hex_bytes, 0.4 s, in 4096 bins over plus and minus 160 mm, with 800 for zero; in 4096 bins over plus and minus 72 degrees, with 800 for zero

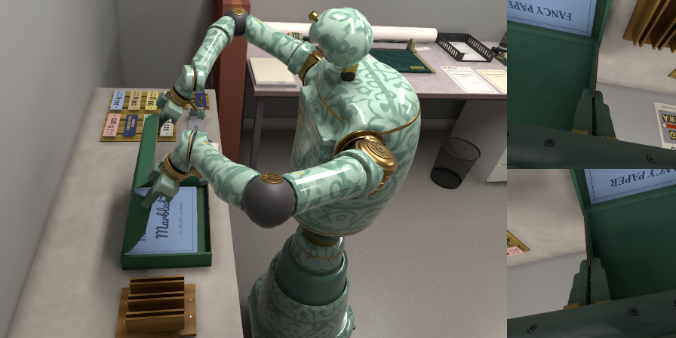R -245 737 1069, -57 82 -7, 13 0 -99, 2. L -205 737 740, -56 83 -4, 7 -1 -100, 2. Base. Camera 1823, 6 63 77, 100 -9 0

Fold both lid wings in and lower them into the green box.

A667FD7EB82A69D852FF3A687F57D47E46AD7A8FFF800800800
